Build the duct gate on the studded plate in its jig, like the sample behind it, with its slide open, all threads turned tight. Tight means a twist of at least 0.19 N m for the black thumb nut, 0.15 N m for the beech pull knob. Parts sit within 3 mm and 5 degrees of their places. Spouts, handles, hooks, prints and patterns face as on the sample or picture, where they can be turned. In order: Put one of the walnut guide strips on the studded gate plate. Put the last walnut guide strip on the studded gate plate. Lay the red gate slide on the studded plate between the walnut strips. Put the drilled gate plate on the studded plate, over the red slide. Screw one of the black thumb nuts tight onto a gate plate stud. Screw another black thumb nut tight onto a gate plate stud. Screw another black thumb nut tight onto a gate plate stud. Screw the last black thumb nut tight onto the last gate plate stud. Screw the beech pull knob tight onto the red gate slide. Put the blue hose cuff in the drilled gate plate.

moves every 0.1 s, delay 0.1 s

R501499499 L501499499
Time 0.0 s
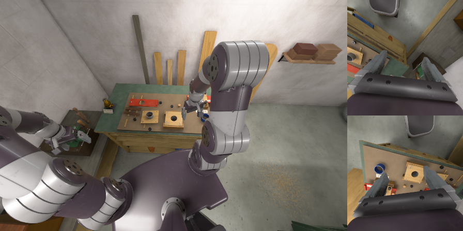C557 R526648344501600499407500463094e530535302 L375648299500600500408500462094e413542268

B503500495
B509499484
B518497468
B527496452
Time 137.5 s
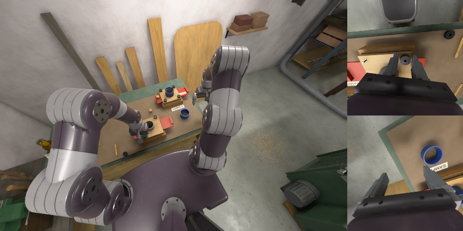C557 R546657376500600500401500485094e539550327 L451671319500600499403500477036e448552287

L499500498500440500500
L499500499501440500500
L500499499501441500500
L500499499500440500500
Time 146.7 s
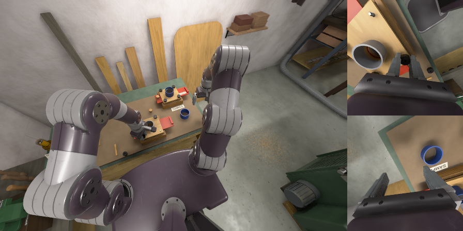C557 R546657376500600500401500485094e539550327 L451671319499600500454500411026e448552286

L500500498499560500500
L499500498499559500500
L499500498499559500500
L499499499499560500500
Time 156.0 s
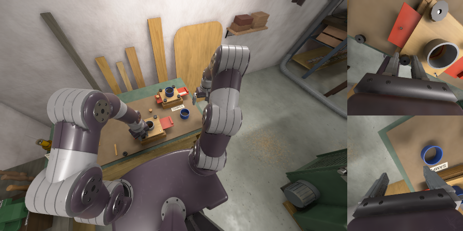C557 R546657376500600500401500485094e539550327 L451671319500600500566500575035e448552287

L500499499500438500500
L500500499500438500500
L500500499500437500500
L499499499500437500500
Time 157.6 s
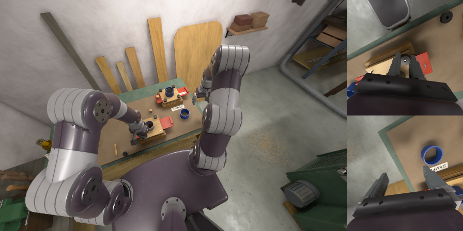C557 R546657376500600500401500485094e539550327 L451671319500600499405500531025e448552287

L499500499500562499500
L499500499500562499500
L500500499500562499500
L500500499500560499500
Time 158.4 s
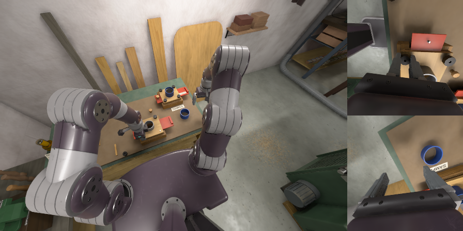C557 R546657376500600500401500485094e538550328 L451671319499600500473500596025e448552287

hold
hold
L499499499500509500500
L499499499500518500500
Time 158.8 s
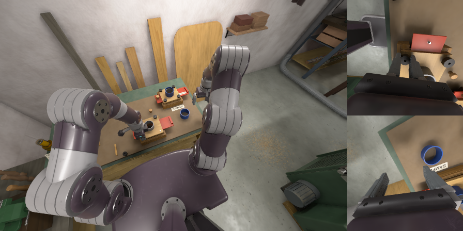C557 R546657376500600500401500485094e538550327 L451671319499600500473500596025e448552287

L499499499500515500500
L499499499500507500500
hold
hold
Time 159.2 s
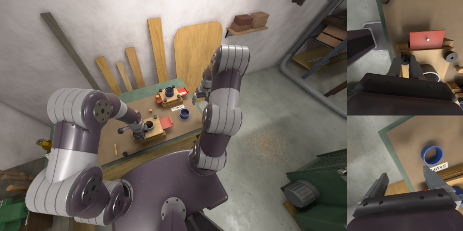C557 R546657376500600500401500485094e538550328 L451671319499600500488500599025e448552287

R492499494500500500460 L499499499500501500515
R483499488500499500460 L499498499
R471500480500497500460 L499491498
R461500474500495500500 L498482498
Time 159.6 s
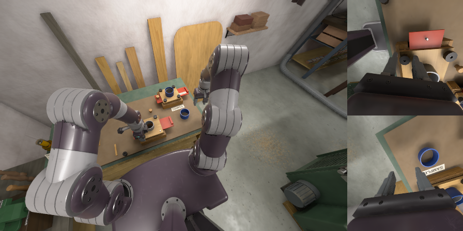C557 R542657373500600500401500484041e537549326 L451671319499600499488500599040e448552287

R455500470500492500500 L492471497
R453500469500490500500 L484464495500497500500
R452501468500487501500 L470468492500491500500
R452501468500486501500 L457478490500485500500
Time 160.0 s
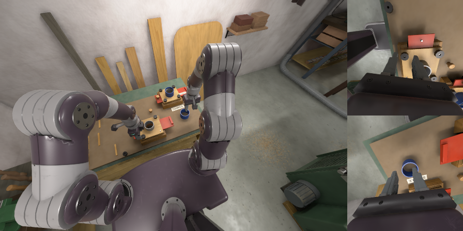C557 R523658361501600500404501472040e528545320 L446658318499600500486500599040e446545279

R452501468499486501500 L449489488500480500500
R451501468499486501500 L447496487500477500500
R452501468499486501500 L447500487499475501500
R452501467499486501500 L446500487499475501500
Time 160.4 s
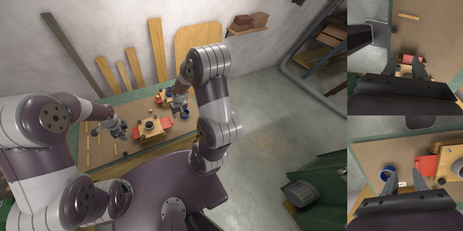C557 R504658349501600501412501453040e519543314 L426654314501600500458500591040e438542273

R452500468500485501500 L447500487500475501500
R452501468500485501500 L447501487500474501500
R453501468499486501500 L447501488500475501500
R453501468499486501500 L447500488500475501500
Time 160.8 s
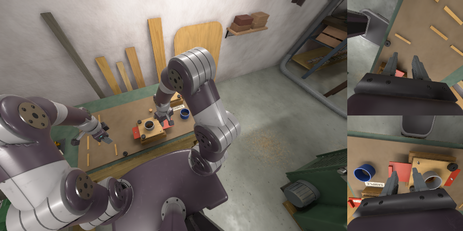C557 R485659336501600501423501436040e509543307 L404655309501600500429500570040e428543272

R452500468499486501500 L446500487500474501500
R452501467499485501500 L446500487500474501500
R452501468499485501500 L447501487499475501500
R452501468499486501500 L447501487499475501500
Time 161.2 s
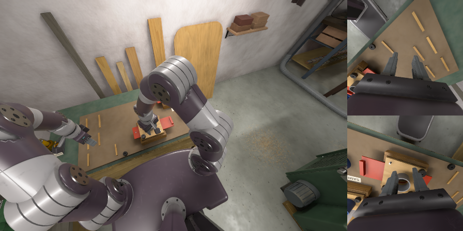C557 R465660323501600501438501422040e499545302 L382655304501600501409501540040e417546271

R453501468499486501500 L447500488500475501500
R453501468499486501500 L448500488500476501500
R453501468499485501500 L450501488500481501500
R454502468500486501500 L455502488500486501500
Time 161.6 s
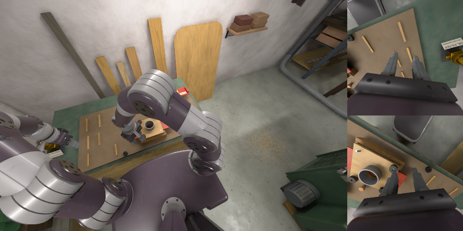C557 R446660311501600500454501411040e488549296 L361655299501600500400501508040e405551270

R456509469500487501500 L466504492500492501500
R459517471499488501500 L478506495
R469526479499491501500 L490504497
R481532487499495502500
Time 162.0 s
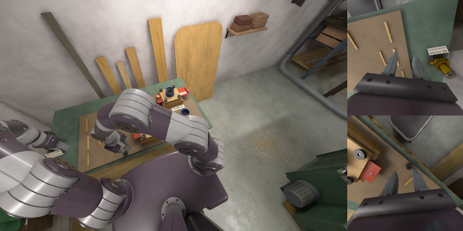C557 R428665299502600501471501404040e477557290 L348658296501600500400501498040e397557270

R492529494500497502500
R498522498
R500514499
R500509500
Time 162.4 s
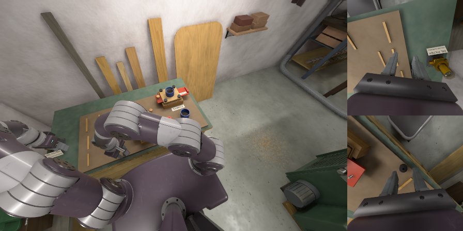C557 R424677297501600501475501403040e469566288 L348658296500600500400500498040e396557270

R501505500
R501503500
hold
hold
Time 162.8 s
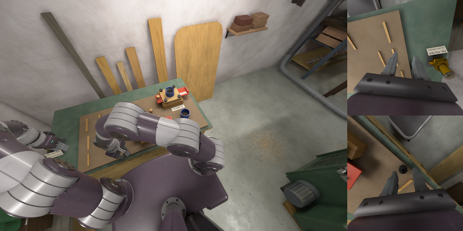C557 R424679297500600500475501403040e468568289 L348658296500600500400500498040e396557270

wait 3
R502499500 L503499500
hold
R502500500
hold
hold
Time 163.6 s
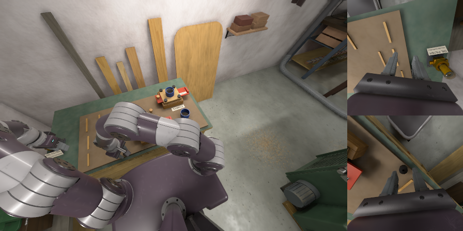C557 R424679297500600500475500403040e468568289 L348658296500600500400500498040e396557270

R502504501500499500500
R503510503
R503515504
R502517503500499500500
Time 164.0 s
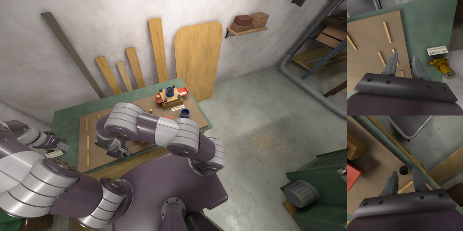C557 R425681298500600500476500403040e468569289 L348658296500600500400500498040e396557270

R501515501
R501511499
R502505499
hold
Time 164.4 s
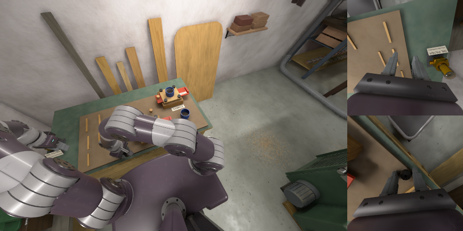C557 R425688298500600500476500403040e465574290 L348658296500600500400500498040e396557270

hold
hold
R501499499500500500460
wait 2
R501499500
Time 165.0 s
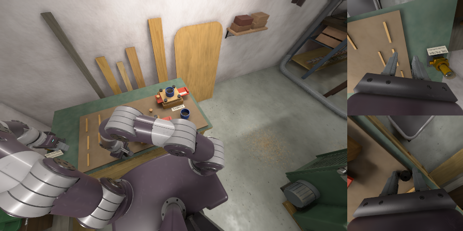C557 R425688298500600500476500403040e465574290 L348658296500600500400500498040e396557270

hold
hold
hold
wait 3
R501492499
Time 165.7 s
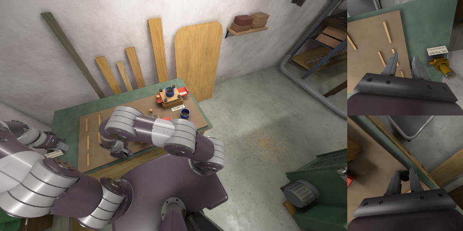C557 R425688298500600500476500403025e465574290 L348658296500600500400500498040e396557270

R502483500
R504471502500498500500
R509462504500495500500
R519459510500490500500
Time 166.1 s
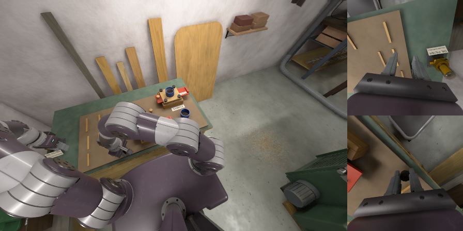C557 R426680299500600500478500402025e468569290 L348658296501600500400501498040e396557270

R529463517500486500500
R538471523500483499500
R543480526501482499500
R546485528501483499500
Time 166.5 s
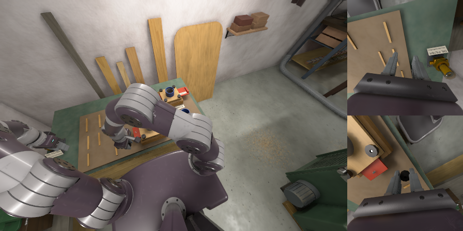C557 R438666306499600500499500400025e479556293 L348658296501600500400501498040e396557270

R547487528501483499500
R547488528501483499500
R547489528501482499500
R548491528501482499500
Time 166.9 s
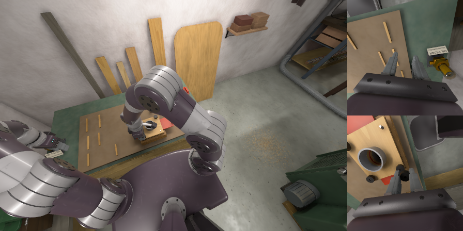C557 R456661318499600500523500403025e492548298 L348658296501600500400501498040e396557270

R546493528501484499500
R540500524501488499500
R532507519501491499500
R520512511
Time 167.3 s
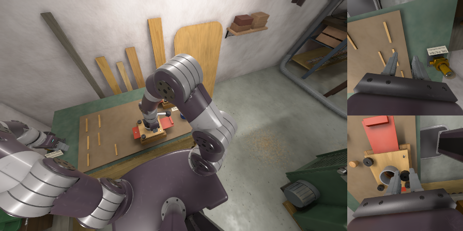C557 R473660328499600500542500409025e502544302 L348658296500600500400500498040e395557270

R510514505
R505512501
R502508500
R501504500
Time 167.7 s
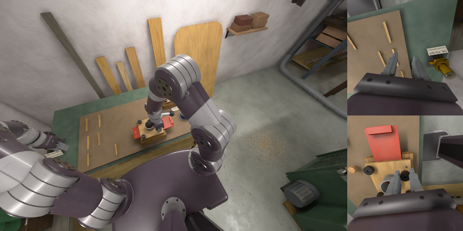C557 R477665330500600501545500410025e502546306 L348658296500600500400500498040e396557270

R501503500
hold
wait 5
R503500499
R505500499
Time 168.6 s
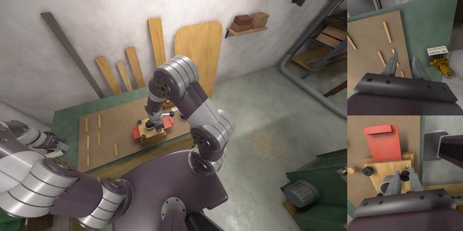C557 R477666330500600501545501410025e501547307 L348658296500600500400500498040e396557270

R507500499500498500500
R507500499500495500500
R507501500500490500500
R505502500500482500500
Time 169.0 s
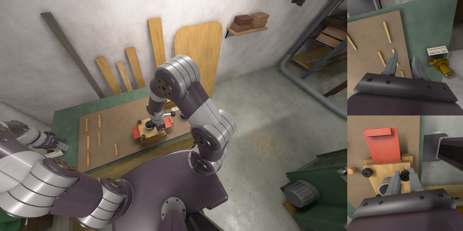C557 R478666330500600500547500412025e502547307 L348658296500600500400500498040e396557270

R504502500500474500500
R502502500500464500500
R501502500500457500500
R500502500501452501500
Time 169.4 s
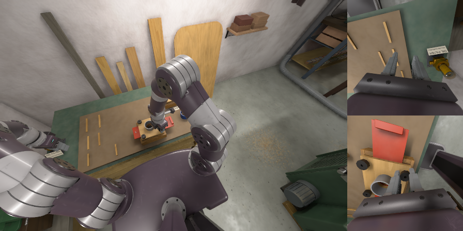C557 R480667330500600500576500435025e502548308 L348658296500600500400500498040e396557270

R500502500501450501500
R501502499500450500500
R501502499500451500500
R501502499500456501500
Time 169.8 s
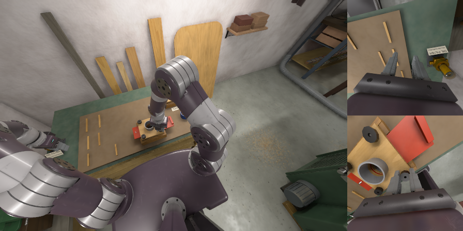C557 R479668330500600500600500499025e501549309 L348658296500600500400500498040e396557270

R501502499500466501500
R501503499501482500500
R501504499
R501504500e495502505
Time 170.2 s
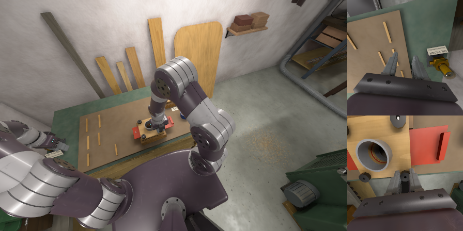C557 R479670330499600500589501546025e501549309 L348658296500600500400500498040e396557270

R502503500
hold
hold
hold
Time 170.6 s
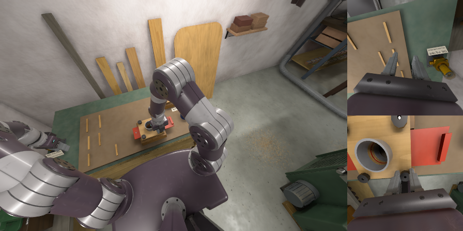C557 R479672331499600500589500546025e500551311 L348659296501600500400501498040e395558270

R502502499499522500500
R502502500499544500500
R503502499499556500500 L501498500
R503501499498560501500
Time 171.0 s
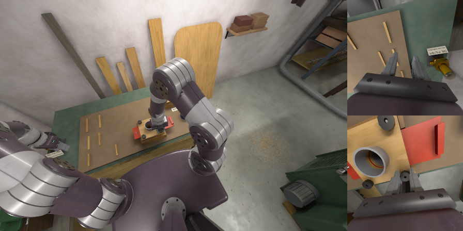C557 R479671330500600500598500519025e500551310 L348659296500600500400500498040e395558270

R503501499498563501500
R502501499498564501500
R502500498499563500500
R502500498499563500500
